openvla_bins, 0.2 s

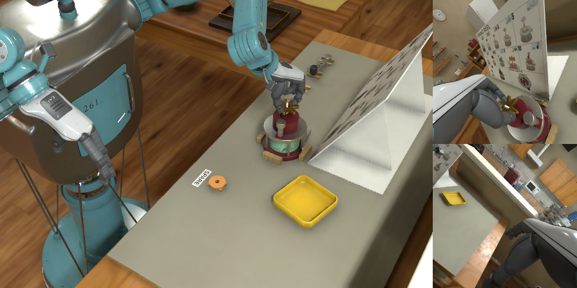R -228 28 902, 3 73 68, 83 36 -42, 96, tips 15 -12 123, 21 106 124, 4 106 125. L 167 -91 1260, 3 73 68, -84 39 -38, 13, tips 15 -30 124, 16 -70 125, 6 -45 63. Base. Camera 944, -3 -73 -68

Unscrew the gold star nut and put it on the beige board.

128 128 128 128 128 128 255 128 128 128 128 128 128 128 128 128 128 123 123 128 128 128 0 128 128 128 128 128 128 128 128 128 128 128 128
